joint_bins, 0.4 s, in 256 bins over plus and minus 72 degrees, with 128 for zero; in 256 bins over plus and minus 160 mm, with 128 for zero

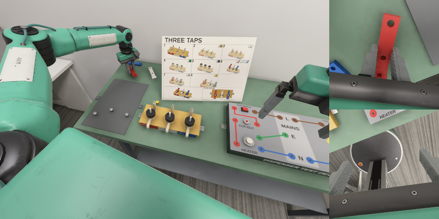R joints 114 45 -84 128 -63 97 -95, 395 -154 288, 0 0 -100, 0 -100 0, 110. L joints 94 55 -110 68 99 -75 -109, 673 516 30, 0 -1 -100, -86 50 0, 21. Torso joints 618. Base. Head 25 52. Camera 124 33 547, 55 26 -79, 43 -90 0

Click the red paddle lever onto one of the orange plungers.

128 128 128 128 128 128 128 255 141 137 124 160 125 124 198 26 127 128 128 128 128 128
